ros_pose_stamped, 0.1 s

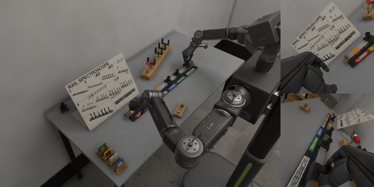R 576 -275 76, 0 -1 -100, 22 97 -1, 8, tips 13 25 104, 13 54 105, 6 38 53, -9 36 47, -18 35 43. L 440 391 210, 0 0 -100, -100 0 0, 21, tips 12 -16 104, 13 -62 105, 5 -37 63, -8 -34 55, -18 -32 50. Base. Camera -100 952 1113, 48 -52 -71, -73 -68 -1
right_pose: {position: {x: 0.5758, y: -0.2754, z: 0.0758}, orientation: {x: 0.113, y: 0.994, z: -0.005, w: 0.000}}
right_gripper: {position: 0.0084}
right_thumb: {thumb_x: 0.0126, thumb_y: 0.0247, thumb_z: 0.1040}
right_index: {index_x: 0.0128, index_y: 0.0538, index_z: 0.1049}
right_middle: {middle_x: 0.0056, middle_y: 0.0376, middle_z: 0.0529}
right_ring: {ring_x: -0.0088, ring_y: 0.0358, ring_z: 0.0470}
right_little: {little_x: -0.0183, little_y: 0.0350, little_z: 0.0427}
left_pose: {position: {x: 0.4400, y: 0.3909, z: 0.2103}, orientation: {x: -0.707, y: 0.707, z: 0.000, w: 0.002}}
left_gripper: {position: 0.0208}
left_thumb: {thumb_x: 0.0119, thumb_y: -0.0160, thumb_z: 0.1040}
left_index: {index_x: 0.0127, index_y: -0.0624, index_z: 0.1053}
left_middle: {middle_x: 0.0055, middle_y: -0.0366, middle_z: 0.0625}
left_ring: {ring_x: -0.0081, ring_y: -0.0342, ring_z: 0.0553}
left_little: {little_x: -0.0177, little_y: -0.0325, little_z: 0.0496}
base: {forward: 0.0000, left: 0.0000, turn_left: 0.000}

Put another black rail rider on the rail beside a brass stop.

right_pose: {position: {x: 0.5756, y: -0.2751, z: 0.0691}, orientation: {x: 0.113, y: 0.994, z: -0.005, w: 0.000}}
right_gripper: {position: 0.0000}
right_thumb: {thumb_x: 0.0138, thumb_y: 0.0383, thumb_z: 0.0999}
right_index: {index_x: 0.0149, index_y: 0.0408, index_z: 0.1004}
right_middle: {middle_x: 0.0056, middle_y: 0.0377, middle_z: 0.0529}
right_ring: {ring_x: -0.0090, ring_y: 0.0360, ring_z: 0.0467}
right_little: {little_x: -0.0177, little_y: 0.0342, little_z: 0.0432}
left_pose: {position: {x: 0.4397, y: 0.3909, z: 0.2104}, orientation: {x: -0.707, y: 0.707, z: 0.000, w: 0.002}}
left_thumb: {thumb_x: 0.0121, thumb_y: -0.0160, thumb_z: 0.1040}
left_index: {index_x: 0.0126, index_y: -0.0623, index_z: 0.1053}
left_middle: {middle_x: 0.0054, middle_y: -0.0366, middle_z: 0.0627}
left_ring: {ring_x: -0.0081, ring_y: -0.0343, ring_z: 0.0546}
left_little: {little_x: -0.0176, little_y: -0.0325, little_z: 0.0497}
